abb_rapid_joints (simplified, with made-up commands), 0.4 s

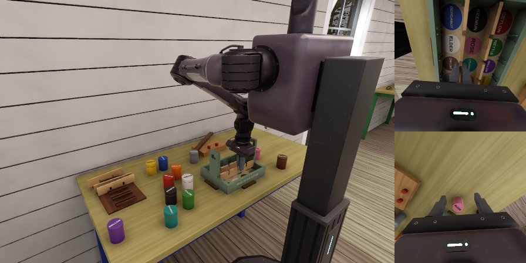R joints 103 67 -121 120 -71 -5 3, 377 -287 153, 0 0 -100, -67 -75 0, 68. L joints 87 -2 -125 113 -58 -15 111, 247 -12 53, 0 0 -100, 100 0 0, 5. Torso joints 830. Base. Camera -340 669 575, 75 -55 -37, -60 -80 0
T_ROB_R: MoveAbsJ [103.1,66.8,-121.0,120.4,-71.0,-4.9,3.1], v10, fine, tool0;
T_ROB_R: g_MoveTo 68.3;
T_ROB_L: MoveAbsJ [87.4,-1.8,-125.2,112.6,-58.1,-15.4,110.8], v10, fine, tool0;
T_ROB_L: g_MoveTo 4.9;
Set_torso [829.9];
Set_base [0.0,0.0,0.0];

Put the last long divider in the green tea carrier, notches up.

T_ROB_L: MoveAbsJ [86.1,-2.1,-126.3,111.1,-57.1,-16.2,109.6], v30, fine, tool0;
T_ROB_L: g_MoveTo 0.0;
Set_base [-0.1,0.0,0.0];
